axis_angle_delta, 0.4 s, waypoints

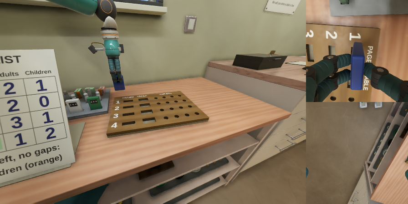R 318 -192 1294, 0 0 -100, 0 100 0, 126, tips 0 -75 146, 12 74 147, -12 74 147. L 371 497 920, 0 -1 -100, 52 86 -1, 11, tips 0 14 144, 12 -13 146, -12 -13 146. Base. Head 46 30. Camera 171 65 1060, 60 62 -51, 72 -70 0

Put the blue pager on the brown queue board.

right position: 0.0 0.0 0.0
left position: 2.5 -2.6 -4.5; rotation: 0.01 0.06 -1.00 0.5; gripper: 0.0; thumb: 0.0 -0.9 -0.4; index: 0.0 0.8 -0.3; middle: 0.0 0.8 -0.3
base: 0.0 0.0 0.0
